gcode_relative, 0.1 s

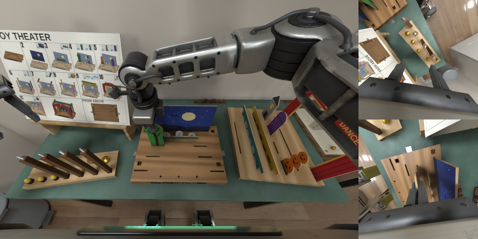R 366 89 162, 0 0 -100, 100 -1 0, 3. L 290 374 283, 0 0 -100, -71 71 0, 60. Base. Head 0 52. Camera 115 0 528, 61 0 -79, 0 -100 0

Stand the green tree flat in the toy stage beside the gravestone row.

T1 G91 G1 X0.0 Y0.1 Z-2.3 A0.0 B0.0 C0.0 S0.0
